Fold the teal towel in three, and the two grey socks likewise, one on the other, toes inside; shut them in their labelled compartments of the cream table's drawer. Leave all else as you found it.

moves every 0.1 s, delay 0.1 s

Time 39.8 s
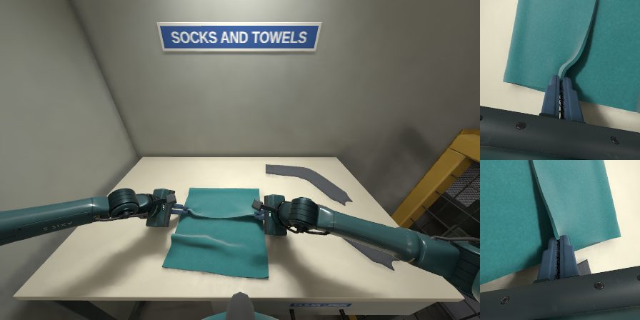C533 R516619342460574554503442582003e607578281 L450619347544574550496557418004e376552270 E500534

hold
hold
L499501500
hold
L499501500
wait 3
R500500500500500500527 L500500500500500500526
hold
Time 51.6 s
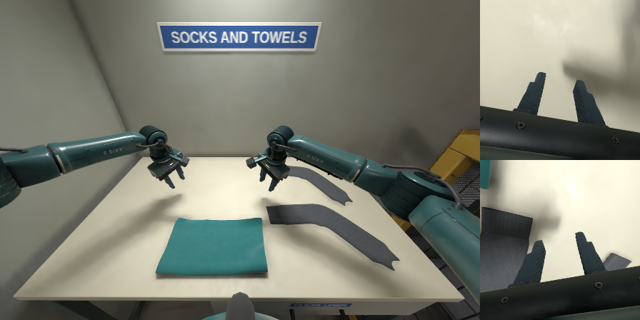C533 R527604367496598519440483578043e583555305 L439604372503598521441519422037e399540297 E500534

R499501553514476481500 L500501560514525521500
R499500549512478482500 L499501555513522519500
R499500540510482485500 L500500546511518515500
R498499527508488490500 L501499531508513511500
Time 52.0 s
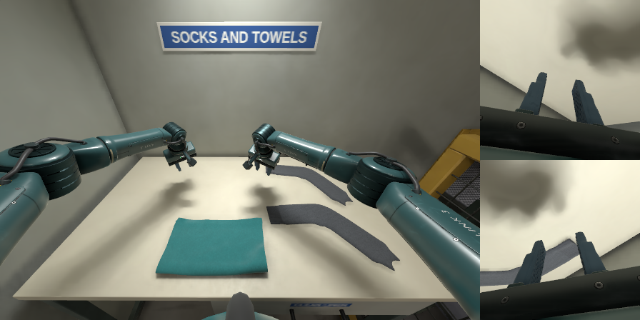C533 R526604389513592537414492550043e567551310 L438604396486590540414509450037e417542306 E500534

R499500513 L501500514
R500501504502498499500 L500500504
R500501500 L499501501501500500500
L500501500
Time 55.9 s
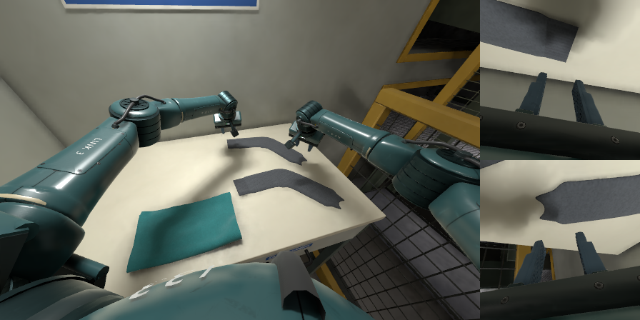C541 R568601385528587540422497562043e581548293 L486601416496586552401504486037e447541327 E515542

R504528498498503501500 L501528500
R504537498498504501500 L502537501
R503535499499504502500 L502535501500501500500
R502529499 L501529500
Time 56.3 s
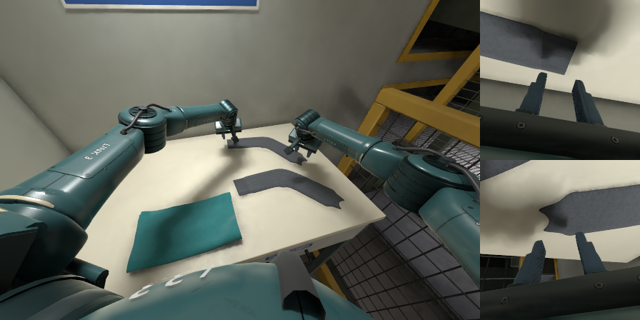C541 R570611384528589537424497565043e578552293 L487611416496586551401504485037e450546326 E515542

R501521499 L501520500
R500511500 L500510500
R500505500
R500505500499500500500
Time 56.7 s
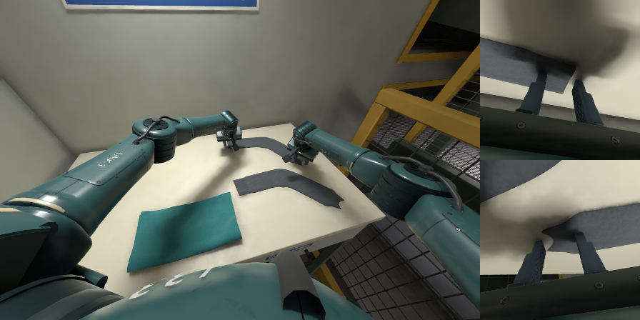C541 R570619385528589536426496567043e575556294 L487619417496585552401504486037e453552326 E515542

L500506500
hold
hold
R499505501500500501492 L502505500499500500491
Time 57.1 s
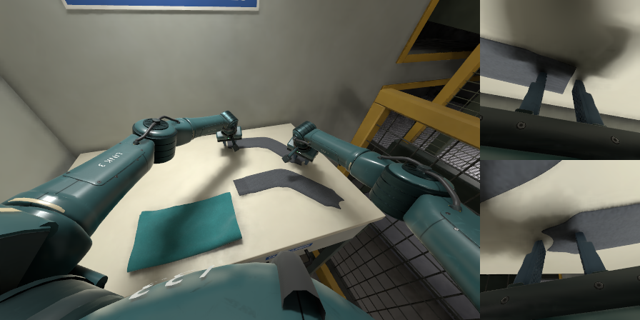C541 R570619385529589536426497567043e575556294 L487619417496585552401504486037e453552326 E515542

R497505503500500501483 L504505500499500499482
R495505505 L505505501
R496505504500500501490 L504505500500500499490
R496505503500500502500 L504505500500500498491
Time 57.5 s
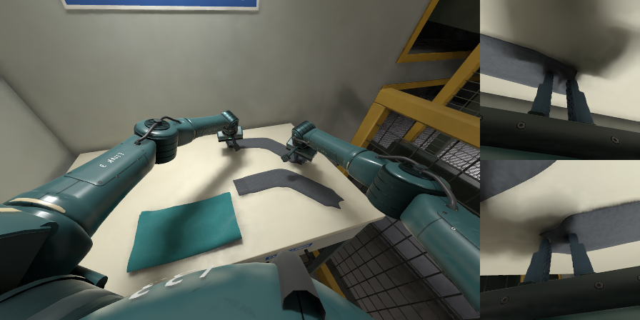C541 R569619386528589537426496567026e573556294 L489619417498585552401506486019e454552326 E515542

R497505503501500502491 L504505500499500497493
R495504503502500503500 L505505500499500497495
R497504503501500503495 L505505500
R496504504501500502495
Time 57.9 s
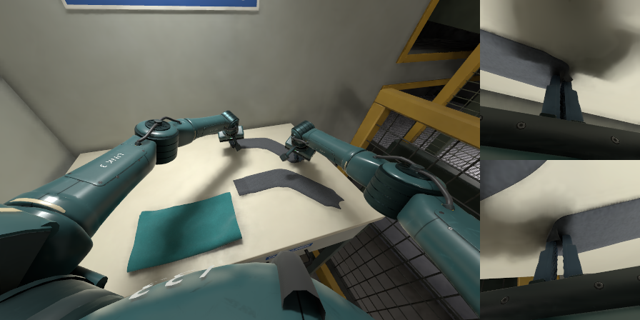C541 R568619387526588539426492567009e573556294 L491618417501585553401510486003e454552326 E515542

R496504503
hold
hold
hold
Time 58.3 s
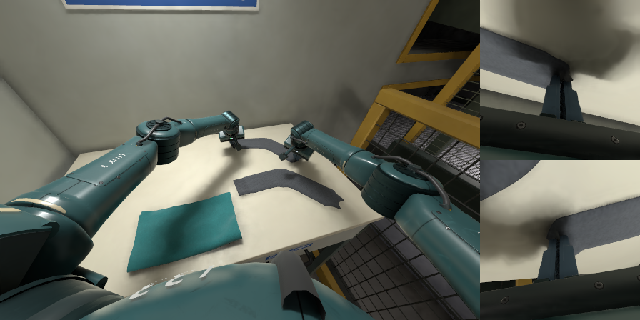C541 R566619388524588540426490567003e571556295 L491618417501585553401510486003e455552326 E515542

R502492494498499501500 L503492491498499500500
R504479486497498501500 L504479482497499500500
R507466482497498501500 L503467478497498501500
R506462479496498501500 L503463475496498501500
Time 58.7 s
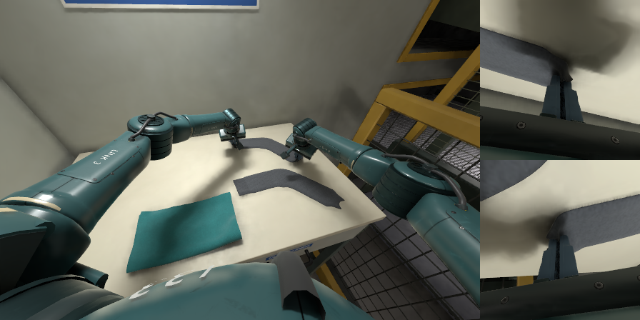C542 R567615385523589539425491566003e578554293 L492615413501586551402510485003e449548326 E515542

R508463479496498501500 L504463474495498501500
R510465480496497501500 L506465473495497501500
R515469480495496501500 L511469470495496501500
R521474480494495501500 L516474467495495502500
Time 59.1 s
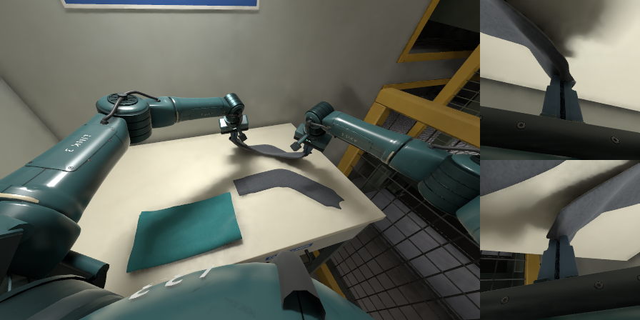C541 R570600377520591535423493564002e591547289 L494600403498589546402507482003e442537327 E515542

R527480482494494502500 L520480465494494502500
R529485482494494502500 L523485464494493502500
R528489481494494501500 L522489463494494502500
R524491478495494501500 L519491463495495502500
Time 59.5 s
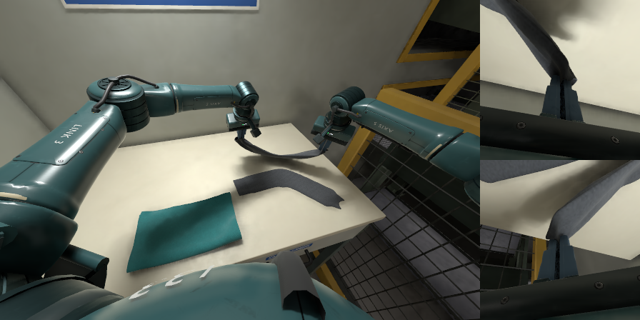C541 R581591369516594529418496558002e602542283 L502591388493592539404504473003e444531327 E515542

R514495472496496501500 L510495462496496501500
R504500467 L502499462
R497507466500500500500e522508478 L496506465500499500500
R495513469502500500500 L495513468502500500500
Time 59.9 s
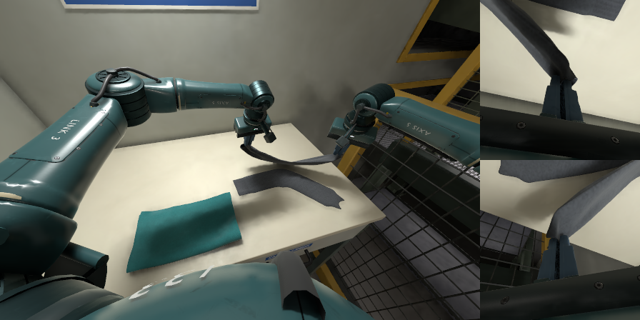C541 R587589357513596525415498553002e612541275 L507588372489594534405501468003e444528326 E515542

R495519473504500500500 L495519473504500500500
R496521477505500499500 L495522476505500499500e491503500
R496524478505500499500 L496524478505500499500
R496525480505500499500 L496524480505500499500
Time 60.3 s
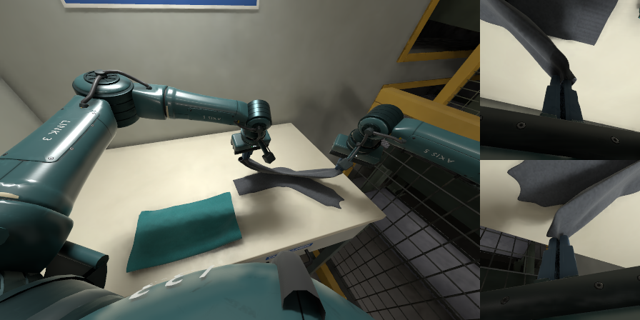C541 R585595346514594530415495553002e620546266 L505595360489591539405503468003e439529326 E515542

R497526482505500500500 L497525482505500499500
R497525484505500500500 L497525484505500499500
R497525486505500499500 L498525487505500499500
R498524489505500499500 L499525489504500499500
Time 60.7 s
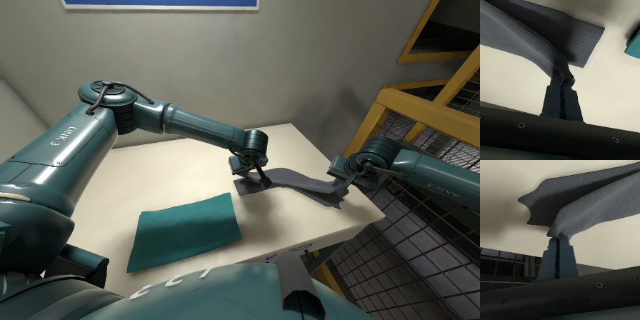C541 R584607338515592537415492552002e624551259 L504606353491588546406507468003e439533326 E515542

R499524492504500500500 L499524492503500499500
R499521495503500500500 L499521494503500499500
R499512498 L499512497
R500504499 L500504499
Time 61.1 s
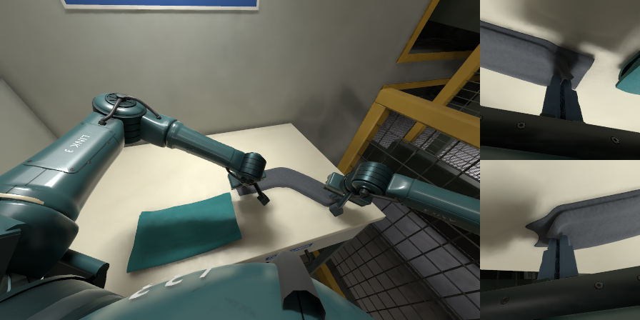C541 R583616334515589543415490552002e625556255 L503616349492586551406510468003e440539327 E515542

hold
hold
hold
R502499498500500500510 L497499499500500500510
R505499496500500500523 L494499498500500500523
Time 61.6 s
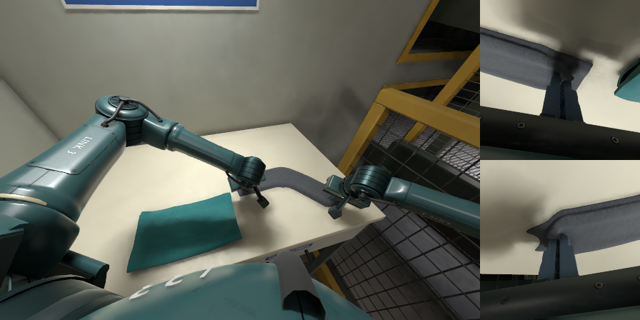C541 R583617334516589543415490552003e625556255 L503617349492585552406510468004e440540327 E515542

R506499496 L492499498
R506497496500500500519 L492497498500500500517
R506488495 L491487497
R507478494500500500509 L489477496499500500505
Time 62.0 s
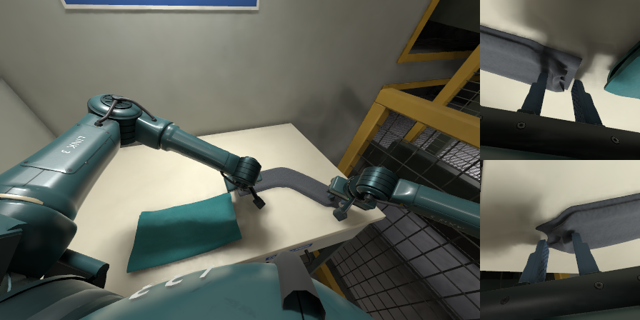C541 R586616332516589543415490552035e626555252 L500616348492585552406510469035e437539326 E515542

R507477494497501501500 L479473493497500500500
R507483495494503502505 L470475489494500500500
R505489497493504502500 L464478487492500499500
R504494497492504502505 L462481485491500499505
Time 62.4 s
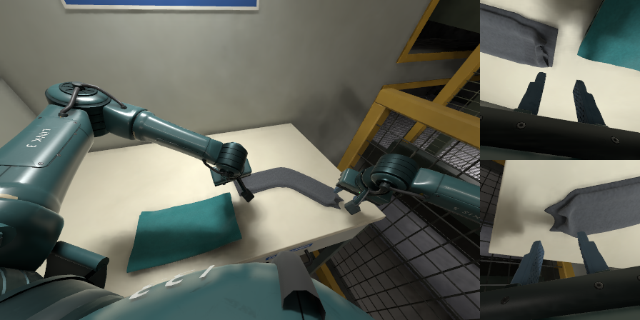C541 R589608330515591538417491555048e628551250 L490605344493588546406509468039e426532324 E515542

R504495497492504503500 L461482485491500499500
R504496496492504503500 L463483485491500499500
R503496497493503502500 L469486488492499499500
R502497498495503502500 L476490491494499500500
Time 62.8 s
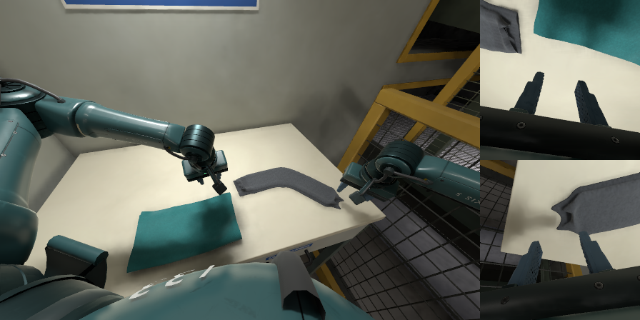C541 R590606328513596527420494560053e627549252 L474597338495594535406507467044e407528315 E515542

L487495495497500500500
R500500500499500500503
R500500500500500500500 L500500500
hold
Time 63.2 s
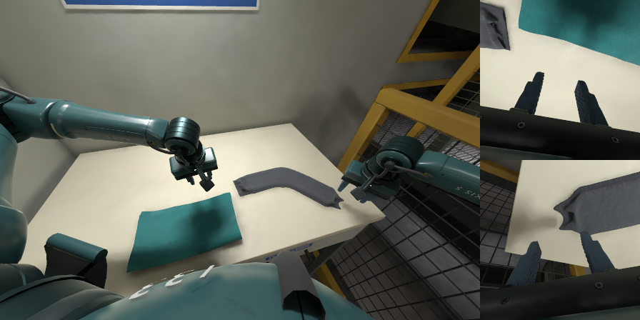C541 R591605328512597523421495562056e627549253 L470595336495595531406506467044e399528310 E515542

hold
hold
R496511504
R492523507
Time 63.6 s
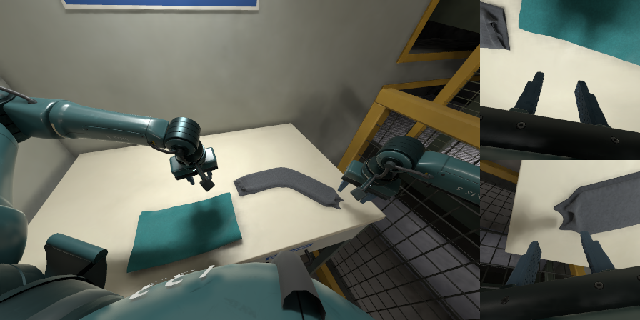C541 R591605328512596523422495562056e627549253 L470595336495595531406506467044e400528310 E515542

R490530508
R491529507
R495524505
R498518502
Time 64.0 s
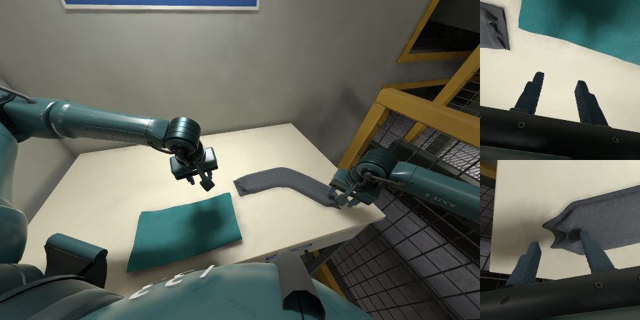C541 R587617331512597523422495562056e624554257 L470596336495595531406506467044e400528310 E515542

R500510500
hold
hold
hold
R498506501500500501490
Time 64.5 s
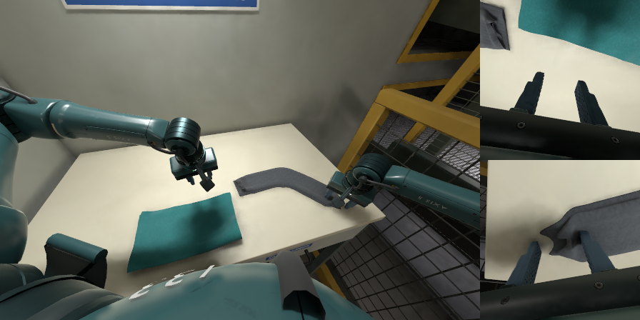C541 R587620332513596523422495562056e623556258 L470596336495595531406506467044e400528310 E515542

R496506502500500501481
R494506504501499502500
R494505503501500502485
R494505503501500502500
